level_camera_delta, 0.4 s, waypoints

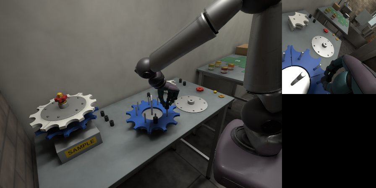R 89 386 594, 0 100 0, 81 0 58, 14, tips 14 31 124, 24 60 125, 6 61 125, -10 43 56, -22 42 51. Base. Camera 1374, -4 48 88, 100 8 0

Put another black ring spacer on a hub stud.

R500547500500500500486t500510497i499496499m500494498r500500500l501500501 B500500500
